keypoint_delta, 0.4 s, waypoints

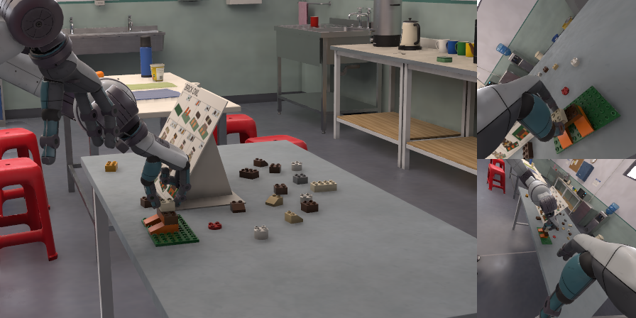R -272 260 1271, 1 100 0, 43 0 90, 119, tips 21 -14 152, 30 130 154, 6 130 155. L -171 483 1725, -8 96 25, -95 0 -30, 14, tips 22 -34 153, 23 -80 155, 9 -56 79. Base. Camera 554, 0 22 98, 100 2 0

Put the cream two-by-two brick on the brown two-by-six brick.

R500500500t500500500i500500500m500500500 L500502503514501504487501496t503481495i503518494m500501501 B500500500
